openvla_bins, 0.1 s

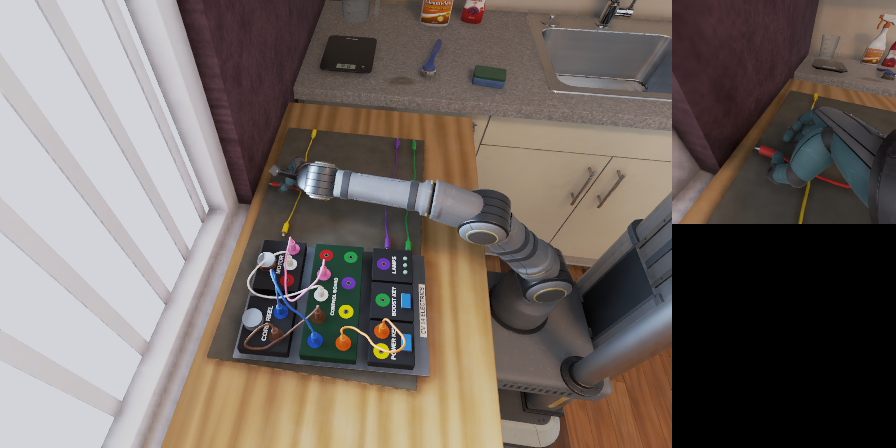R -128 -103 957, -61 37 70, 22 -77 60, 11, tips 15 23 90, 15 56 91, 5 37 62. Base. Camera 1623, -1 -61 -79

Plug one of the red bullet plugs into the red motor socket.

126 129 131 128 127 127 34 128 128 128 128 128 128 128 128 128 128 128 128
